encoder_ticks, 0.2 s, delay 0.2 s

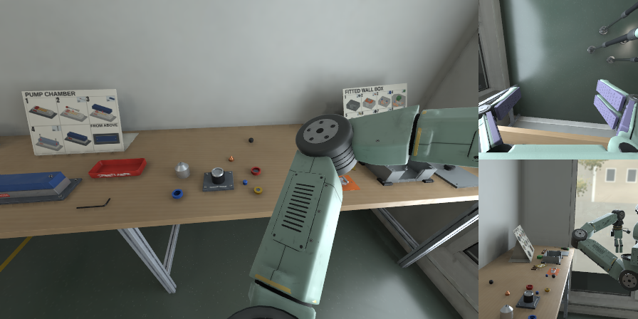R joints 2 111 62 105 61 102 37, 416 -382 205, -4 -12 -99, -43 90 -9, 120. Torso joints 597. Base. Head 19 37. Camera 238 28 490, 75 26 -61, 32 -95 0
2072,3314,2750,3242,2747,3211,2469,120,597,0,0,2048,2262,2473

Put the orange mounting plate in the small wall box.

2071,3315,2749,3242,2747,3211,2469,120,597,62,-74,2131,2262,2473
